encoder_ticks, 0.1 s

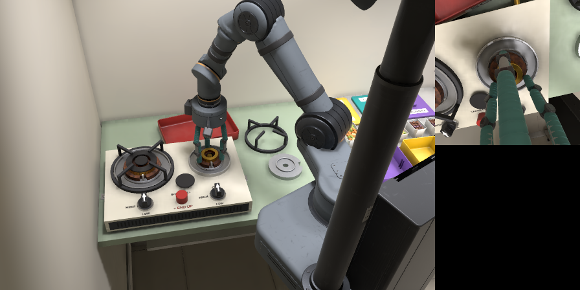R joints 21 -42 35 118 -8 31 6, 517 64 98, 0 0 -100, 13 -99 0, 65. Torso joints 794. Base. Camera -287 565 987, 62 -41 -67, -54 -84 1
2283,1571,2450,3389,1953,2399,2119,65,794,0,0,2048

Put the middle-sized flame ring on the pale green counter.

2283,1571,2449,3389,1953,2400,2118,25,794,0,0,2048
